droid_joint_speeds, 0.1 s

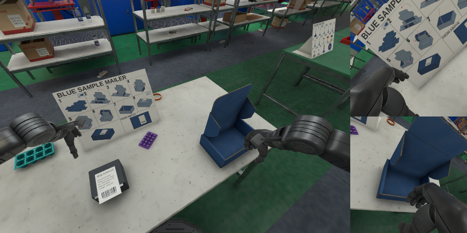R joints 34 75 -42 134 55 -75 50, 344 -285 962, -17 -2 -99, 98 9 -17, 46, tips 15 16 124, 21 78 125, 4 78 126, -12 78 122, -27 79 109. L joints 24 76 -34 119 44 -72 63, 404 403 935, -8 0 -100, -92 -38 8, 96, tips 15 11 123, 21 -102 125, 4 -105 125, -12 -106 121, -28 -104 103. Torso joints 353. Base. Head 0 46. Camera 74 0 1445, 69 0 -72, 0 -100 0

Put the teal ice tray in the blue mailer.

[0.00, 0.00, 0.00, 0.00, 0.00, 0.00, 0.00, 0.52, 0.000, 0.000, 0.000, 0.000, 0.000, 0.000, 0.000, 0.000, 0.000, 0.000, 0.000, 0.000, 0.000, 0.000, 0.000, -0.11, 0.16, 0.07, -0.58, 0.10, 0.28, 0.06, 0.00, 0.000, 0.000, 0.000, 0.000, 0.000, 0.000, 0.000, 0.000, 0.000, 0.000, 0.000, 0.000, 0.000, 0.000, 0.000, 0.000, 0.000, 0.000, 0.00, 0.00, 0.00]
